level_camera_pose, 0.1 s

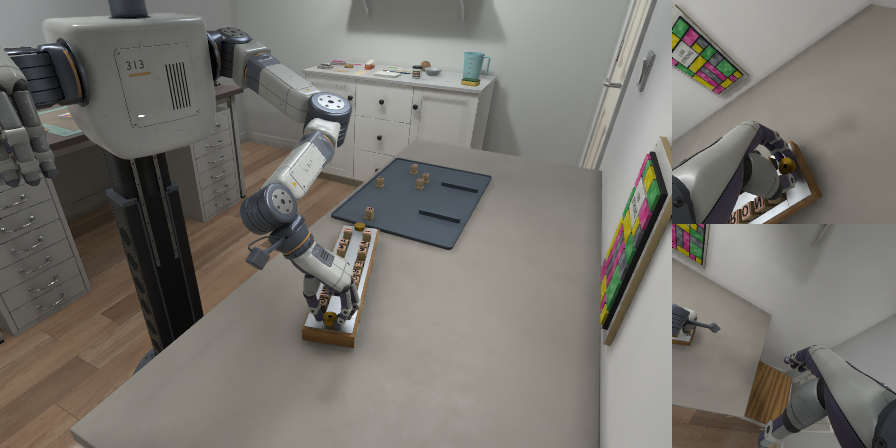R -348 172 447, 0 100 0, 73 0 -69, 96, tips 15 -12 123, 21 106 124, 4 106 125, -13 107 122, -28 104 102. L -9 520 566, 0 100 0, -98 0 22, 20, tips 16 -31 125, 24 -64 125, 7 -67 125, -10 -40 66, -21 -39 59. Base. Camera 1434, 0 50 86, 100 -1 0
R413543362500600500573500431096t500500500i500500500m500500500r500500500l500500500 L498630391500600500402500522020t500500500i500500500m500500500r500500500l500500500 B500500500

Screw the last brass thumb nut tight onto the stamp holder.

L498630392500600500423500564003t500486495i499507498m499508497r500500498l501500498
